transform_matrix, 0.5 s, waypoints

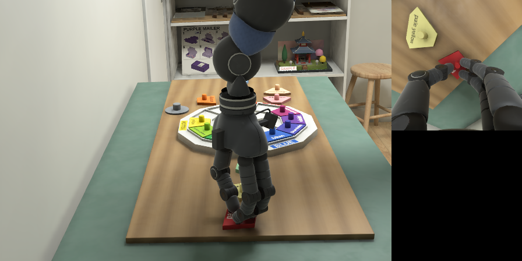R 540 346 43, 0 0 -100, -84 54 0, 11, tips 0 -18 176, 15 16 178, -15 16 178. Base. Camera 264 1132 510, 38 -85 -36, -92 -39 -4
matrix: -0.544 -0.839 0.002 0.540 -0.839 0.544 -0.003 0.346 0.002 -0.003 -1.000 0.043; gripper: 0.011; thumb: 0.000 -0.018 0.176; index: 0.015 0.016 0.178; middle: -0.015 0.016 0.178
base: 0.000 0.000 0.000

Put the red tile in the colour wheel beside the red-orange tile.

matrix: -0.548 -0.836 -0.003 0.541 -0.836 0.548 -0.003 0.346 0.004 0.001 -1.000 0.042; gripper: 0.000; thumb: 0.000 -0.011 0.174; index: 0.015 0.010 0.176; middle: -0.015 0.008 0.176
base: 0.000 0.001 0.000
